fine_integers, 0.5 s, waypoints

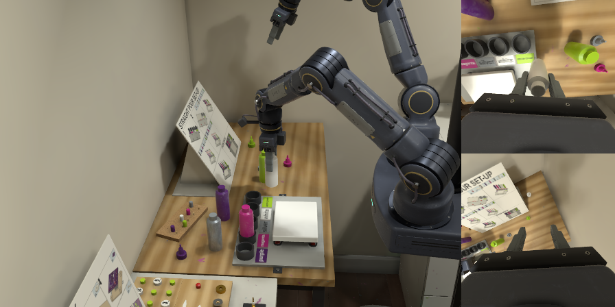R 551 -480 414, 40 -9 -91, -22 -97 0, 52. L 492 -70 128, 0 0 -100, -6 -100 0, 40. Base. Camera 226 1345 951, 24 -85 -48, -97 -24 -6
55064,-48043,41365,30100,-3396,6385,5171,49169,-6956,12819,31388,-939,-67,4013,0,0,0

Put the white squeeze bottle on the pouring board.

55058,-48052,41357,30098,-3398,6385,5171,53112,3097,13654,31415,-938,-82,3034,11,-2,-1
